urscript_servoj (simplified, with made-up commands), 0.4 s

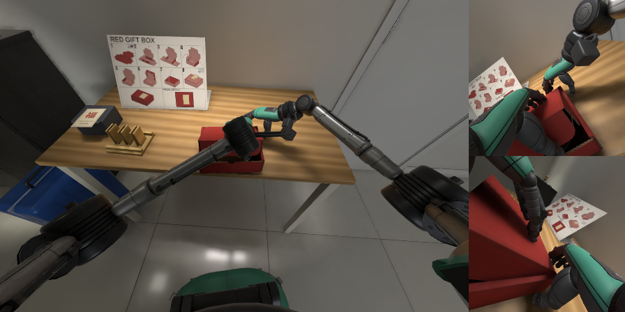R joints 56 39 -45 75 91 -52 -40, 629 -152 805, 9 27 -96, 61 75 26, 68, tips 15 6 124, 21 89 125, 4 88 125, -12 89 122, -28 91 109. L joints 55 9 -63 102 4 -86 63, 525 -99 859, 21 -10 -97, -97 9 -22, 96, tips 15 10 123, 21 -102 125, 4 -103 125, -13 -101 121, -27 -96 106. Torso joints 204. Base. Camera 157 -10 1246, 63 -9 -77, -12 -99 2
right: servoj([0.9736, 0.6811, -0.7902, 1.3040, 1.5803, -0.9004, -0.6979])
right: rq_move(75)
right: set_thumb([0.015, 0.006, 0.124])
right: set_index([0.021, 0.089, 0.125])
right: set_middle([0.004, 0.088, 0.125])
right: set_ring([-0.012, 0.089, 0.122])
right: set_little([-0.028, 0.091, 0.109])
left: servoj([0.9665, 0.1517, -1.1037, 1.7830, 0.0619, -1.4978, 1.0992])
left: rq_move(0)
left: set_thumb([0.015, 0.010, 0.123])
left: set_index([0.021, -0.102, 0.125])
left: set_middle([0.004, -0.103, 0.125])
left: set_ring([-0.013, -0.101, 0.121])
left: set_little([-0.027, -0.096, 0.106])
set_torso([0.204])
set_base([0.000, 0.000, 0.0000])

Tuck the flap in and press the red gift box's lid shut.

right: servoj([0.9754, 0.6787, -0.7901, 1.2996, 1.5823, -0.9030, -0.7023])
right: rq_move(76)
right: set_index([0.022, 0.087, 0.125])
right: set_middle([0.004, 0.089, 0.125])
right: set_ring([-0.012, 0.088, 0.122])
right: set_little([-0.028, 0.090, 0.109])
left: servoj([0.9749, 0.1225, -1.0611, 1.7227, 0.1566, -1.5278, 1.0593])
left: rq_move(50)
left: set_thumb([0.015, 0.001, 0.126])
left: set_index([0.021, -0.098, 0.126])
left: set_middle([0.003, -0.097, 0.126])
left: set_ring([-0.013, -0.101, 0.122])
left: set_little([-0.028, -0.100, 0.104])
